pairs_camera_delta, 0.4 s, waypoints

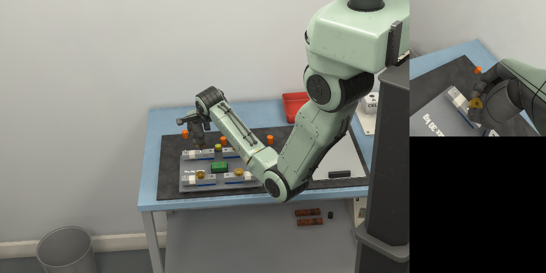R -20 19 1919, 8 81 57, -29 -53 80, 19, tips 19 36 148, 31 73 150, 8 76 149, -14 52 68. Base. Camera 1222, -8 -81 -58

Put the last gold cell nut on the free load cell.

position x=+1 y=+3 z=+3 rotation rx=-0.2 ry=+0.1 rz=-0.1 grip=-15 thumb thumb_x=+1 thumb_y=+16 thumb_z=-4 index index_x=-2 index_y=-8 index_z=-2 middle middle_x=+0 middle_y=-8 middle_z=-3 ring ring_x=+0 ring_y=-1 ring_z=+0 | base forward=+0 left=+0 turn_left=+0.0
